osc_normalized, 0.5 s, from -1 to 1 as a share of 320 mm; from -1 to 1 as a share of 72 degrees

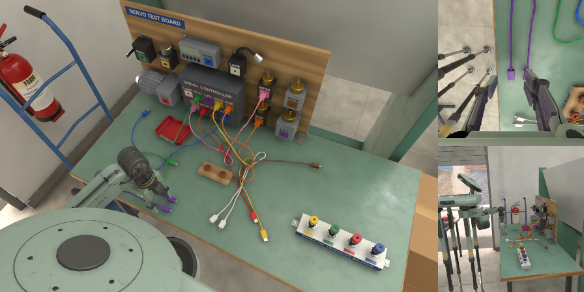R 419 219 66, 0 -9 -100, 100 3 0, 52. Base. Camera 164 -209 1008, 48 30 -83, 45 -89 -6

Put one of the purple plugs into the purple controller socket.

[-0.004, 0.005, -0.110, 0.000, -0.001, 0.006, 0.50, 0.000, 0.000, 0.000]
